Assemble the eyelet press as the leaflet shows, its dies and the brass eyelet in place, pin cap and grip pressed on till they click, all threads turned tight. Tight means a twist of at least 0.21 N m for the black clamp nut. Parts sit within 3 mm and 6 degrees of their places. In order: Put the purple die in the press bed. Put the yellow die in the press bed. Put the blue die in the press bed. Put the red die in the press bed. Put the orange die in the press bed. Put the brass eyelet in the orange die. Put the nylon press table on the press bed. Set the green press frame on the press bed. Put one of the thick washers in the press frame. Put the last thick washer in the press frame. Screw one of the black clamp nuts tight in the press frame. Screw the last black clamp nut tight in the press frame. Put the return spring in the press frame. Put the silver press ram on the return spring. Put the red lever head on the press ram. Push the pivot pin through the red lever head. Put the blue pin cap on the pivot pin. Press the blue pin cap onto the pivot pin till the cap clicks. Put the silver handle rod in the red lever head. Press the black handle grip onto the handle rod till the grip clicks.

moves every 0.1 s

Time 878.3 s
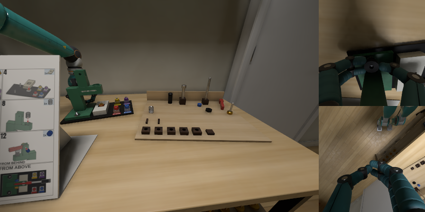C526 R589481228501600501420500560000t500493645i512503646m488503646e614441160 L401556374501600490599500513026t500523629i512480630m488480630e395468312 E537526

hold
hold
L497500500
L492500499
L490500494498500500500
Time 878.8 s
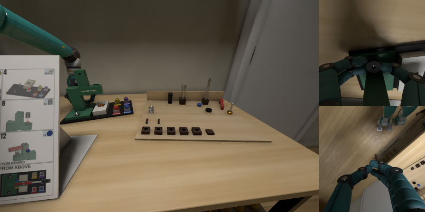C526 R589481228501600501420500560000t500493645i512503646m488503646e614441160 L400556374501600490599500513029t500525629i512479630m488479630e394468311 E537526

L491501486494500499500
L500501485493500499500t500496499
L515500493496500500500t500495499
L522500505501500500500t500495499
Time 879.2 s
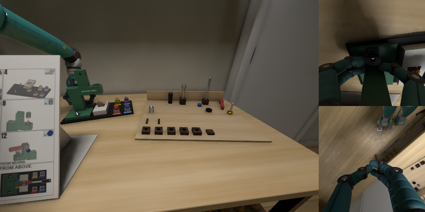C526 R589481228501600501420500560000t500493645i512503646m488503646e614441160 L403556370502599483599500513027t500523629i512478630m488479630e394468311 E537526

L515500515506500501500t500499500i500499500m500499500
L507500521510501500500t500501500
L502501523511501500500i500508498
L493501518509501500500i500509498
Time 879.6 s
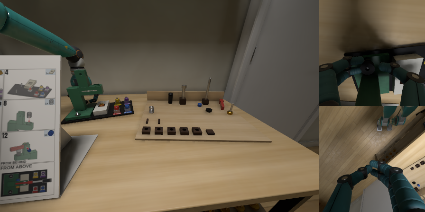C526 R589481227501600501420500560000t500493645i512503646m488503646e614441160 L403556378500600496599500513030t500523629i512477630m488473631e395468312 E537526

L482501508m500506499
L481501496499500500500i500501500m500507499
L492500487494500500500i500499501m500503500
L500500481491500499500t500499500m500501500
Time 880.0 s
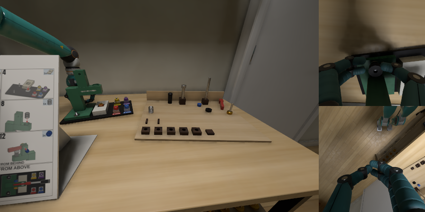C526 R589481228501600501420500560000t500493645i512503646m488503646e614441160 L399556376502600493599499513029t500526630i512480630m488479630e393468311 E537526

L498501477489500499500i500498500m500499500
L502500481491500500500t500495499i500499500
L515501492495500500500
L521500505501500500500t500496499
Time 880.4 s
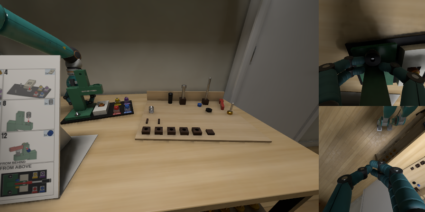C526 R589481228501600501420500560000t500493645i512503646m488503646e614441160 L403556370502599483599500513027t500522629i512477631m488479630e394469311 E537526

L514500514506500501500t500499500
L506500521510501501500t500501500
L502501523511501500500i500507498
L493501518509501500500i500508497
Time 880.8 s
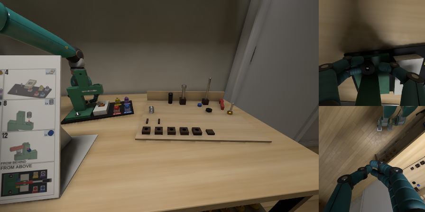C526 R589481227501600501420500560000t500493645i512503646m488503646e614441160 L403556378500600496599500513031t500523629i512477631m488473631e395469312 E537526

L482501508m500506499
L481501496499500500500i500501500m500506499
L491500486494500499500i500499501
L500500481490500499500m500501500
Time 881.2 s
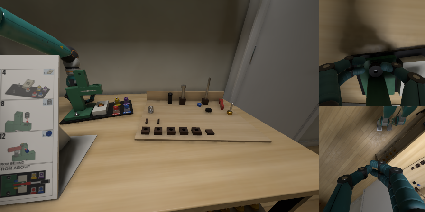C526 R589481228501600501420500560000t500493645i512503646m488503646e614441160 L399556375502600493599499513031t500527630i512479630m488479630e393469311 E537526

L498501477489500499500m500499500
L502500482492500500500t500495498
L516500492495500500500t500494498
L522500504500500500500t500495499
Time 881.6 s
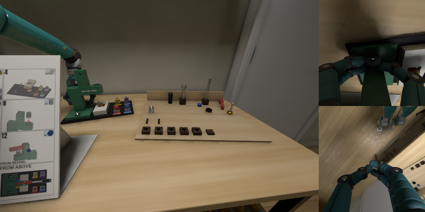C526 R589481227501600501420500560000t500493645i512503646m488503646e614441160 L403556370502599483599500513028t500523629i512477631m488478630e394469311 E537526

L514500514506500501500t500499500
L505500521510501501500t500501500
L501501523511501500500i500507498
L493501518509501500500t500501500i500508497m500502500
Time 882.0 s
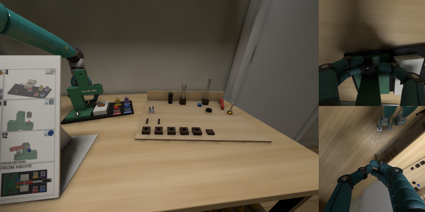C526 R589481227501600501420500560000t500493645i512503646m488503646e614441160 L403556378500600496599500513031t500523629i512477631m488472631e395469312 E537526

L482501508m500506499
L481501496499500500500i500501500m500507499
L492500486494500499500i500499501m500503500
L500500480491500499500m500501500
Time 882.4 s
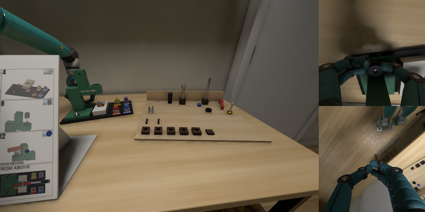C526 R589481228501600501420500560000t500493645i512503646m488503646e614441160 L399556375502600493599499512030t500526630i512479630m488479631e393469311 E537526

L498501477489500500500m500499500
L501500482491500500500t500496499
L515500493t500495499
L522500504501500500500t500495499
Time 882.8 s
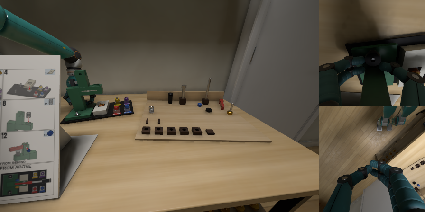C526 R589481228501600501420500560000t500493645i512503646m488503646e614441160 L403557370502599483599500513028t500523630i512477631m488478631e394469311 E537526

L515501514506500501500t500499500
L505500520510500500500
L501501523511501500500i500508498
L493501518509501500500t500501500i500509497
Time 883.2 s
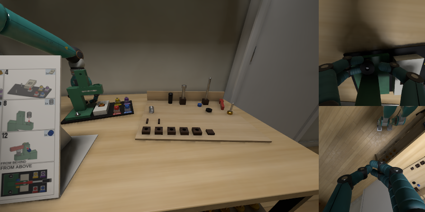C526 R589481227501600501420500560000t500493645i512503646m488503646e614441160 L403556378500600496599500513031t500522629i512477631m488472632e394469312 E537526

L482501508m500506499
L480501496499500500500i500501499m500507498
L491499487494500500500i500499500m500503499
L500500481490500499500m500501500
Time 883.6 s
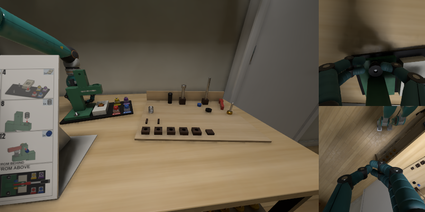C526 R589481228501600501420500560000t500493645i512503646m488503646e614441160 L399556375502600493599499513030t500527631i512479630m488479630e393469310 E537526

L498501477489500499500m500499501
L502501482492500500500t500495498
L515500492t500494498m500499500
L522500504500500500500
